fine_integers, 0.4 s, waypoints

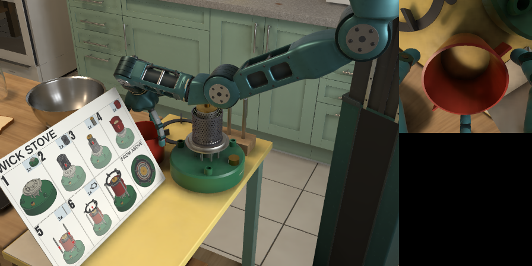R 315 -519 90, 0 1 -100, 79 62 0, 138, tips 0 -77 153, 67 38 153, -67 39 152. Base. Camera 903 501 817, -52 -67 -53, -78 62 -1
31493,-51920,8987,-13731,-28224,-83,13777,0,-7745,15272,6660,3845,15300,-6685,3860,15245,0,0,0

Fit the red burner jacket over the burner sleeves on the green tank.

31493,-51920,7587,-13573,-28354,-73,13739,0,-7540,15274,6681,3849,15296,-6655,3834,15321,-3,1,-1
